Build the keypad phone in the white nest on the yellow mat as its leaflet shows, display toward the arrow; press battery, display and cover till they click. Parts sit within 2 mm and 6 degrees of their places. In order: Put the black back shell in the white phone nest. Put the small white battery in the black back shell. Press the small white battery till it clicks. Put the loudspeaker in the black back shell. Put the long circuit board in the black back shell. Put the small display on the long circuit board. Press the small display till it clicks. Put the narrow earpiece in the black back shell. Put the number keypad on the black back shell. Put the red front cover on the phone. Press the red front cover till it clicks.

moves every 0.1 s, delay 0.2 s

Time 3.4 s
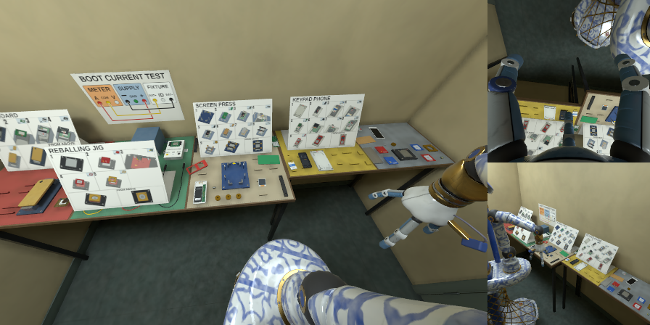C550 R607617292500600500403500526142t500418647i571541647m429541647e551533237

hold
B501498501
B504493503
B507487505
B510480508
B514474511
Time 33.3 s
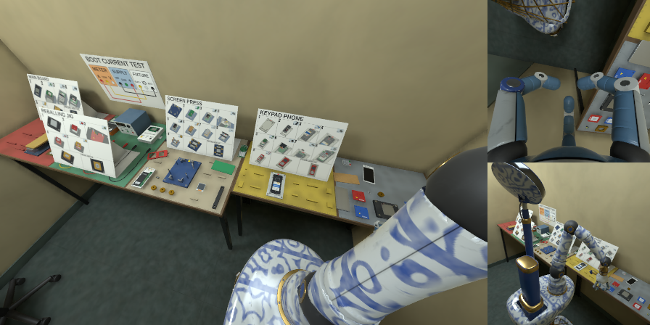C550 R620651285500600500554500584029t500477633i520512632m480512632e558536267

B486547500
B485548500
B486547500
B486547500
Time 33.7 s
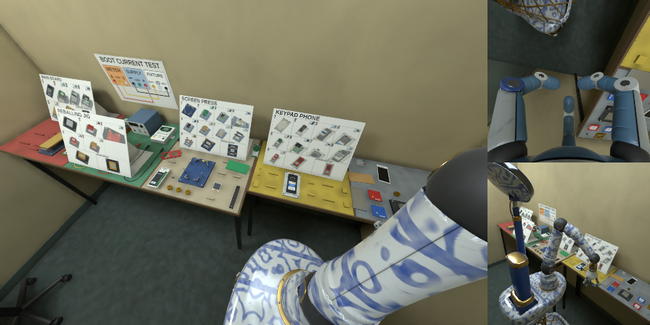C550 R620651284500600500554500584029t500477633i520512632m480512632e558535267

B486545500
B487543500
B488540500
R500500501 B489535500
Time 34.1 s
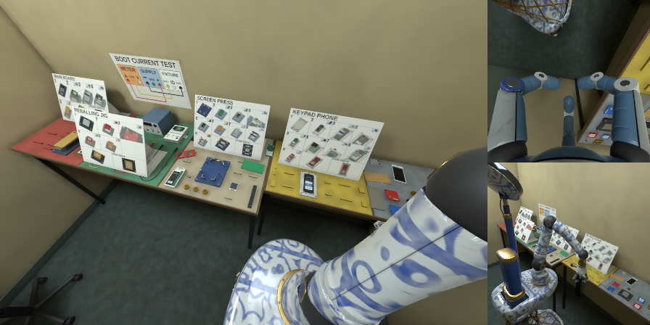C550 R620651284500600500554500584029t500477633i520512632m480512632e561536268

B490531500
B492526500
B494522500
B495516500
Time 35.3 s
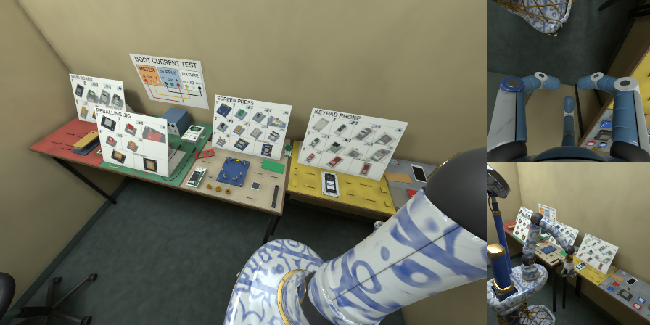C550 R620651285500600500554500584029t500477633i520512632m480512632e561536268

B501520500
B501522500
B501525500
B501529500
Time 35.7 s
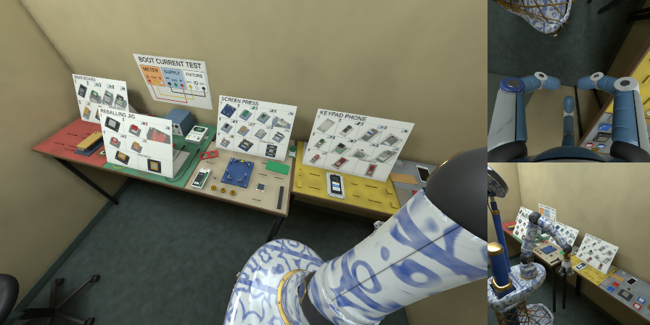C550 R620651285500600500554500584029t500477633i520512632m480512632e560536268

B501532500
B501534501
B501537501
B501540500
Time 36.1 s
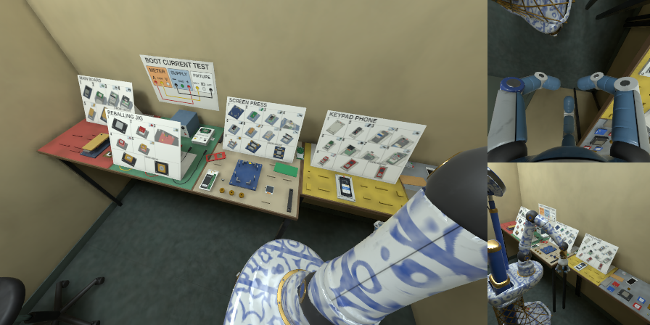C550 R620651285500600500554500584029t500477633i520512632m480512632e561536268

B501543500
B501544500
B501547500
B501549500
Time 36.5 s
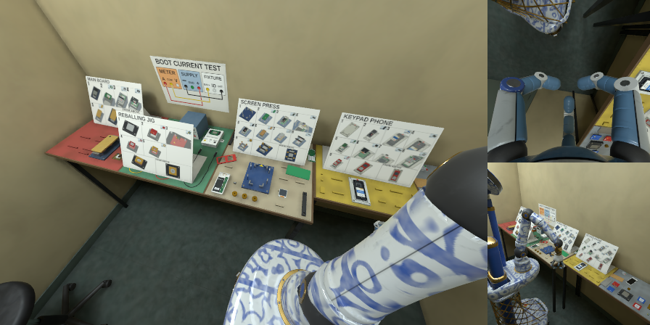C550 R620651285500600500554500584029t500477633i520512632m480512632e560536268

B501550500
B501552501
B501553501
B502555500
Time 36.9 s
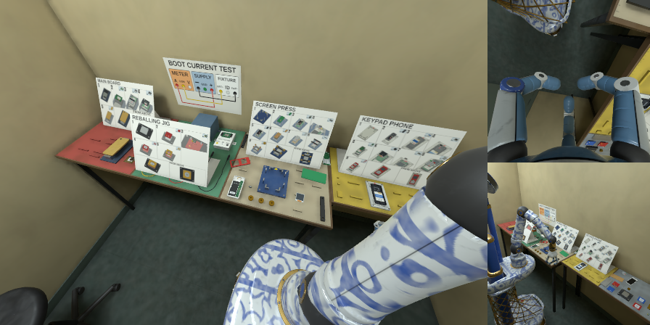C550 R620651285500600500554500584029t500477633i520512632m480512632e560536268

B502557500
B501557500
B501560500
B502559501
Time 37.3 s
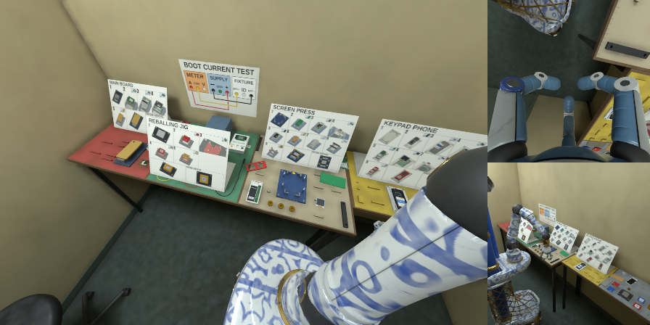C550 R620651285500600500554500584029t500477633i520512632m480512632e561536268

B502560500
B502561500
B501562500
B501562501
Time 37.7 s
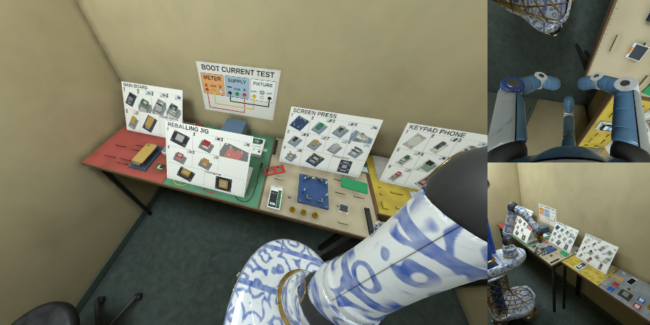C550 R620651285500600500554500584029t500477633i520512632m480512632e560536268

B502562501
B502560500
B502561500
B501561500
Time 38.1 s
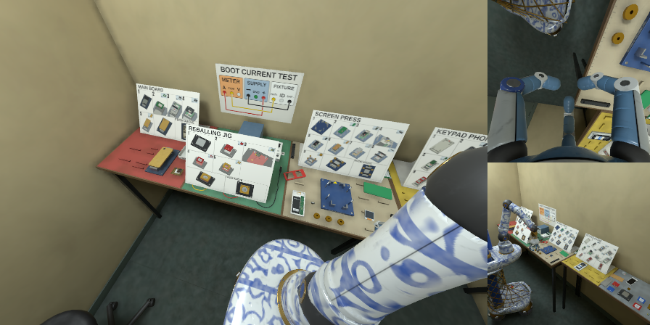C550 R620651285500600500554500584029t500477633i520512632m480512632e561536268

B501560500
B502558500
B502558500
B501556501
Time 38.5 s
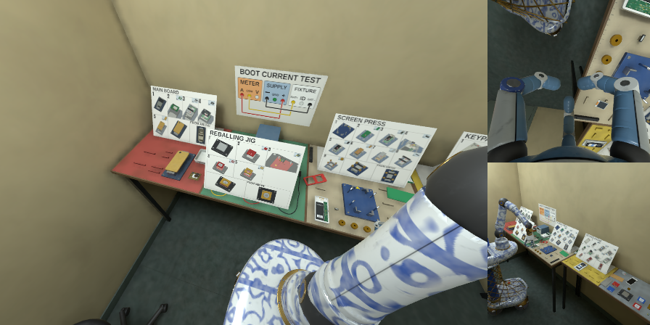C550 R620651285500600500554500584029t500477633i520512632m480512632e561536268

B501555501
B502554500
B502552500
B501551500
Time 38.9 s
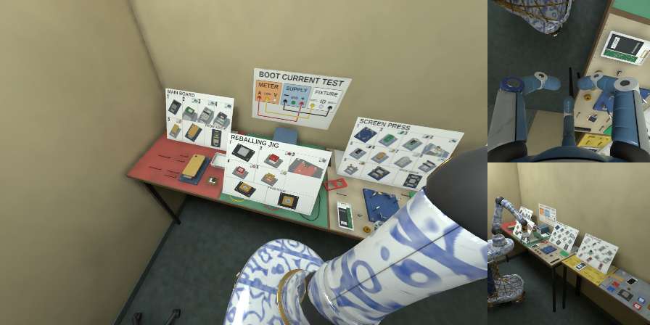C550 R620651285500600500554500584029t500477633i520512632m480512632e560536268

B501548500
B501546500
B501544501
B501542501
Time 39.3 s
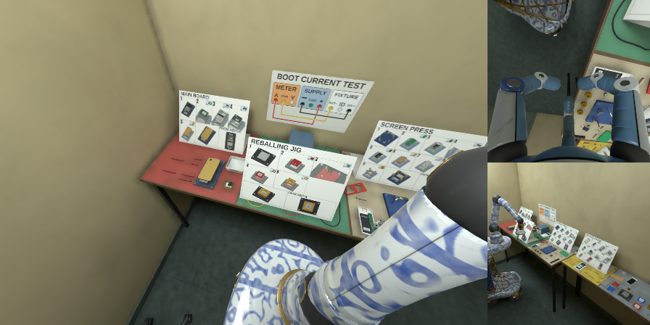C550 R620651285500600500554500584029t500477633i520512632m480512632e561536268

B501540500
B501537500
B501534500
B501531500
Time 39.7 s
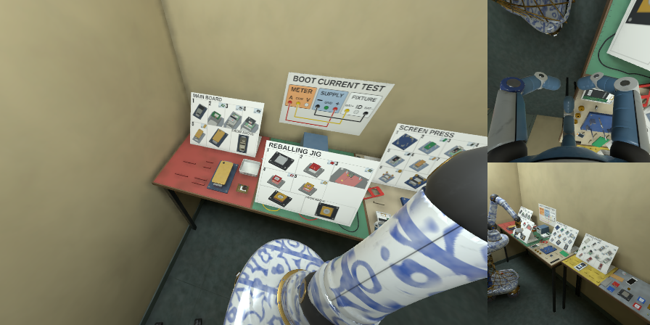C550 R620651285500600500554500584029t500477633i520512632m480512632e560536268

B501529500
B501526500
B500523500
B500519500
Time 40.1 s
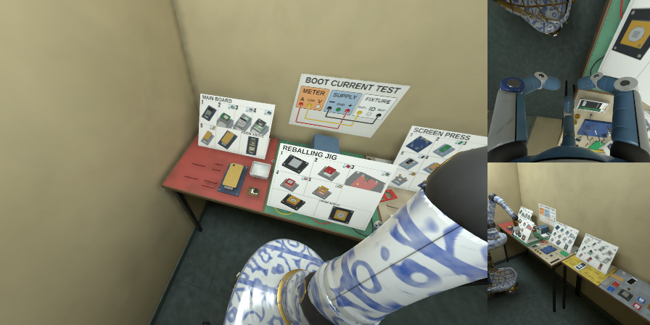C550 R620651285500600500554500584029t500477633i520512632m480512632e561536268

B501517500
B501514500
B500510500
B500507500
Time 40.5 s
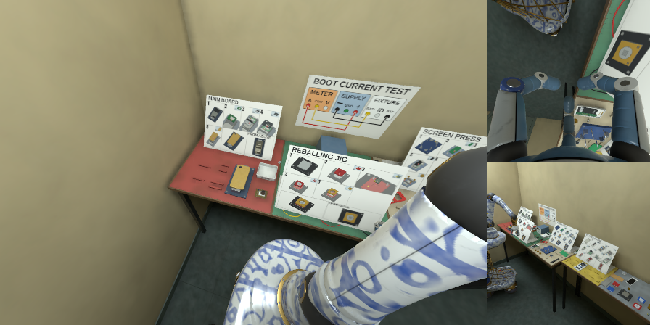C550 R620651285500600500554500584029t500477633i520512632m480512632e560536268

B500504500
hold
hold
hold
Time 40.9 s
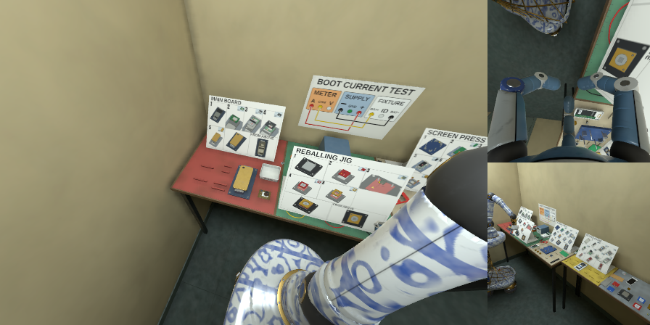C550 R620651285500600500554500584029t500477633i520512632m480512632e561536268

hold
hold
B506500500
B516500499
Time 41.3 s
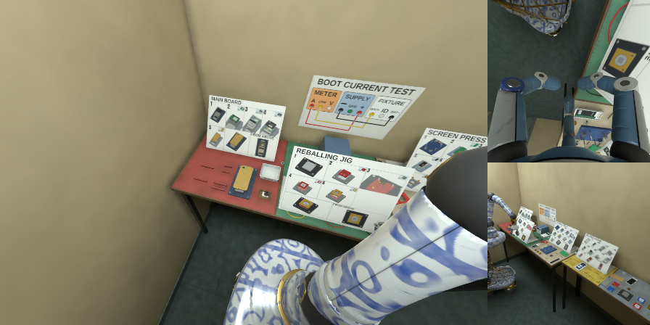C550 R620651285500600500554500584029t500477633i520512632m480512632e560536268

B526500498
B532500498
B532500498
B526500498
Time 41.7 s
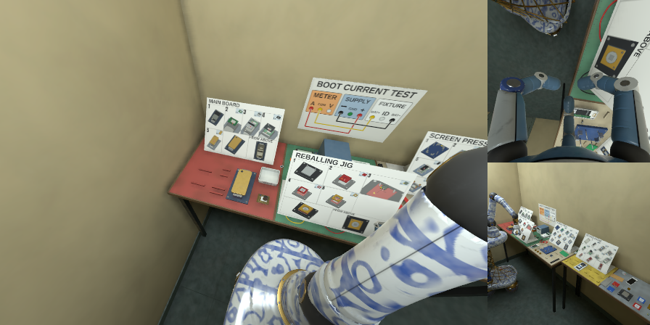C550 R620651285500600501554500584029t500477633i520512632m480512632e560536266

B516501499
hold
hold
hold
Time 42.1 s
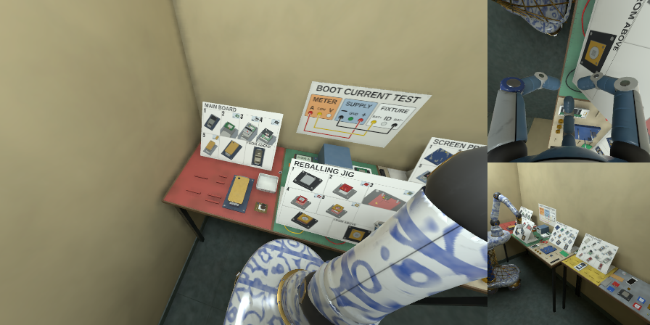C550 R620651284500600500554500584029t500477633i520512632m480512632e560536267

hold
hold
hold
hold
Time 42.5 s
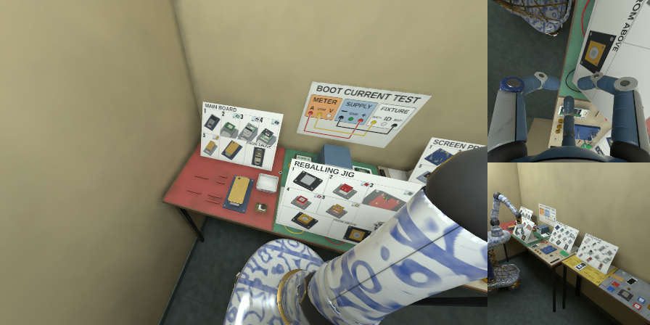C550 R620651285500600500554500584029t500477633i520512632m480512632e560536268

R500490500t500502500i498499500m502499500
R500478500t500502499i498499499m502499499
R498463502500499500500t500503499i496498498m503498498
R497452504500498501500t500501500i499500500m500499500
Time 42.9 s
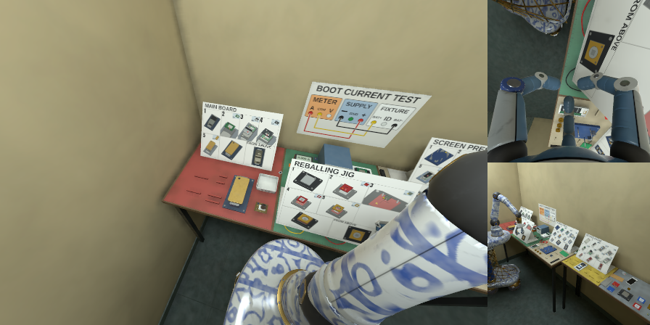C550 R620646285500600501554500584027t500479632i519511632m482511632e559535264

R494444508499496501500t500502499i498498499m502498499
R491441513499494501500t500500501i500500502m500500502
R485445522499490502500t500501500i499499500m502499500
R479452530498486503500t500499501i501500501m500501501
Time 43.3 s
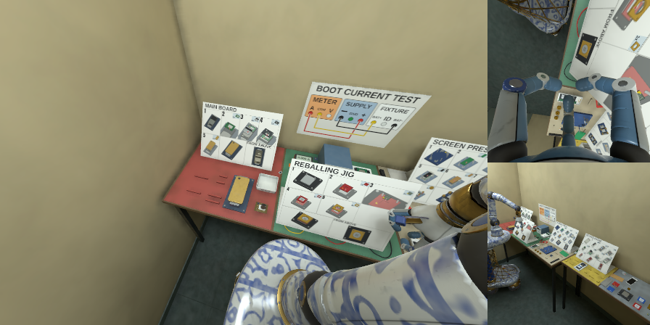C550 R618627287500600500550500586023t500480632i517510631m483510631e554533252

R471467540498481505500
R465483547498477506500
R463494551499475506500
R462499552500475506500
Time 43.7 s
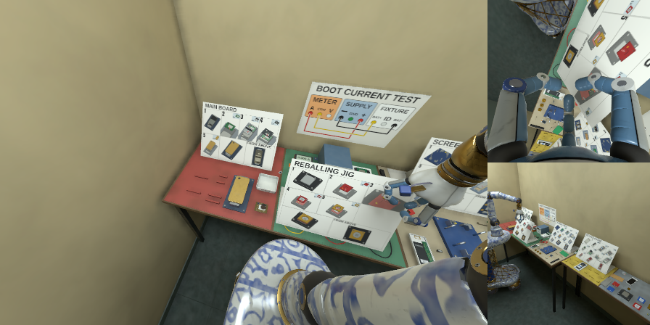C550 R606608304495600497524504597024t500480632i517510632m483510632e552533250

R461501553500475506500
R462501553500475506500
R461501553501474507500
R462501553501474507500
